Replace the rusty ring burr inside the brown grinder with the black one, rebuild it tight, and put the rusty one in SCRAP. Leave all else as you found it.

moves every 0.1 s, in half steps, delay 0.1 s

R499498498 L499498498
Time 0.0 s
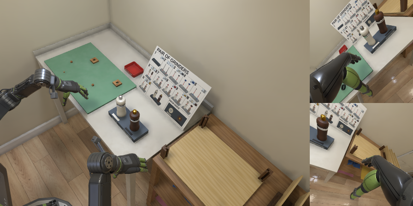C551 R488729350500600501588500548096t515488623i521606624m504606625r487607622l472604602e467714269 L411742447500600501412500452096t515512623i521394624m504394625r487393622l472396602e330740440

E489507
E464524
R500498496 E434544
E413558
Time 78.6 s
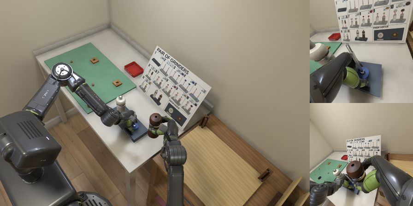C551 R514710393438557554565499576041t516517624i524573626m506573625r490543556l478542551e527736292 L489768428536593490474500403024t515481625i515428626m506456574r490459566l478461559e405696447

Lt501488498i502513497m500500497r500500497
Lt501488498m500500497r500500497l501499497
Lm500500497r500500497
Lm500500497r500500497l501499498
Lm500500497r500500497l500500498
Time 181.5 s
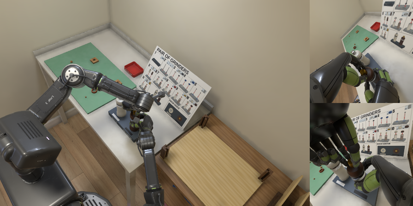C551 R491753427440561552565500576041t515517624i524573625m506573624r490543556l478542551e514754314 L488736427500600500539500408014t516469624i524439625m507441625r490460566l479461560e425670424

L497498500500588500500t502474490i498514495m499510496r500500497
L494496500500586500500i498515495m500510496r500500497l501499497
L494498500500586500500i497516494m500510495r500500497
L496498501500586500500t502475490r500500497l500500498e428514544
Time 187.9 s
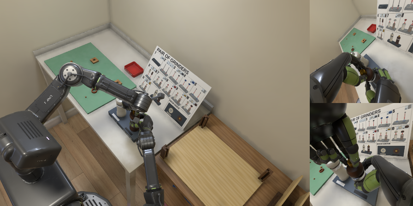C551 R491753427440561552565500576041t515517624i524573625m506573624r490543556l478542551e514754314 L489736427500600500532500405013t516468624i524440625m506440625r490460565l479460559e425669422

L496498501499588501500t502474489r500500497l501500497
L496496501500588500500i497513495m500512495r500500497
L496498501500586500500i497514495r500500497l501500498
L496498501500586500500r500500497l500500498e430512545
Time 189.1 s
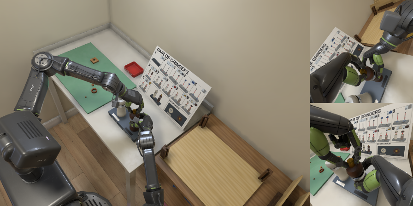C551 R491753428440561552565500576041t516517624i524573625m506573624r490543556l478542551e514754314 L488735428500600501400499504011t517466624i524440625m507440625r490459557l478459552e391684447

L501500501497584500500
L501500501499586501500
L501500499499588501500t497475490r500498499
L503500497499588501500e570528489
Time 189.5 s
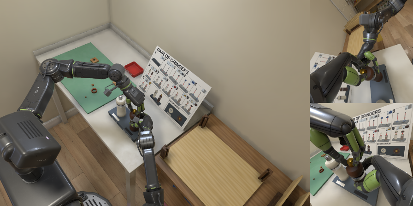C551 R491753428440561552566500576041t516517624i524574625m506573624r490543556l478542551e514754314 L489735429501600501421500561011t520466624i524439625m507441624r490458556l478458551e397696449

L501500496497582503500
L501500496499568504500
L500500497500546503500t494475489m499510495
L499498499500498500500
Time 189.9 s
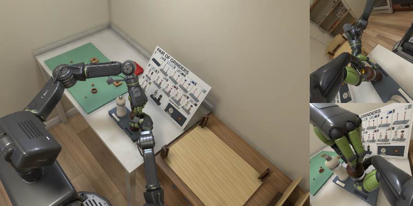C551 R491753428440561552566500576041t516517624i524574625m506573624r490543556l478542551e514754314 L489735429501600501459500591011t521467624i523439625m506442624r490457556l478458551e410698445

Rt500532491
hold
Lt493475489
hold
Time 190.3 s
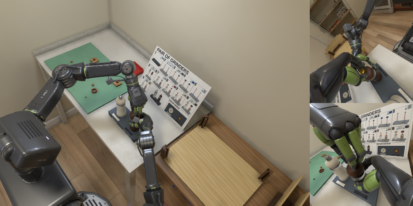C551 R491753428440561552566500575041t516518624i524574625m506573624r490543556l478542551e514754314 L489735429501600501452500588011t519466624i523439625m506441624r490457556l478458551e407699446

L500498497
Lt497479492i498514495m500509496
L500498497499498501500t496490497i499506498m500504498
L501498499500496503500t500501500i500499500m500499500
L501498499500480503500t500502500i500497500m500497500
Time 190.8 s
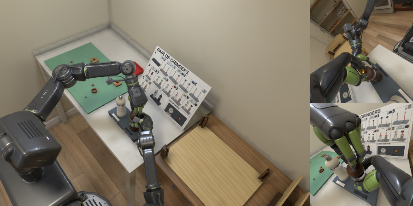C551 R491753428440561552566500576041t516518624i524574625m506573624r490543556l478542551e514754314 L489735429501600500451500587013t520467624i523439626m506441625r490457556l478458551e407698446

L499498499500460500500t499504500i500496500m500495500
R499498499 L496498499500442500500t497508500i500492500m500491500r500501502l500501502e449484513
L496498499500430500500t496508500i500493500r500502506l500501503
L497498497499430499500t497504500i500496500r500501504l501503504
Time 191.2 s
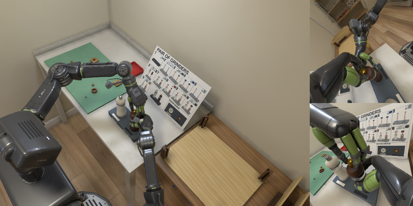C551 R491753428440561552565500576041t515518624i524574625m506573624r490543556l478542551e514754314 L489735429499600500426499567026t518474624i523431626m506433625r490457557l478459552e398695448

L497498497500438497500t498501500i500500499m500499501r500503504l501501505e460472502
L497496497500456497500i500501500r500502504
L497496497500474500500t499500500l500499503
L499498499500486500500r500500502l500500502
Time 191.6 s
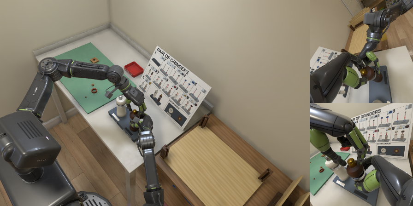C551 R491753427440561552565500576041t515518624i524574625m506573624r490543556l478542551e514754314 L489735429500600500406500533031t516476624i523430625m506431625r490460563l479461558e392691448

L501498499500494500500r500500502
Lm500499500
Lr500499501
hold
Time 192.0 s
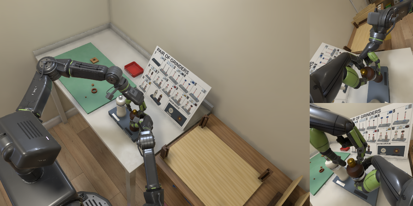C551 R491753428440561552565500576041t515517624i524574625m506573624r490543556l478542551e514754314 L489735429500600500404500529031t515476624i523430626m506430626r490460566l478461559e392690448

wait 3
L500498497
L501496496
hold
hold
L499498499
hold
L497498494
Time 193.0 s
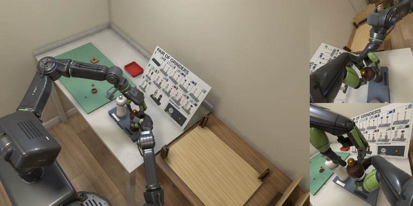C551 R491753428440561552565500576041t515517624i524574625m506573624r490543556l478542551e514754314 L489735429500600500404500529031t515476624i523430626m506430626r490460566l478461559e392690448

L499496490
L499496490
hold
hold
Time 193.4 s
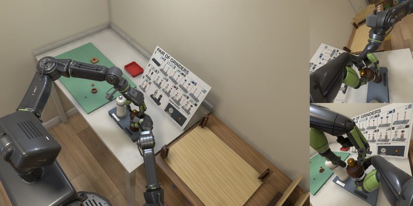C551 R491753428440561552565500576041t515517624i524574625m506573624r490543556l478542551e514754314 L489735427500600500404500529031t515476624i523430626m506430626r490460566l478461559e392690448

Lt500498500i500503500m500503500
L497498497t500496500i500506500m500506500
Lt500496500i500506500
Lt500496501i500506500m500506500
L499496499t500497500i500506500m500506500
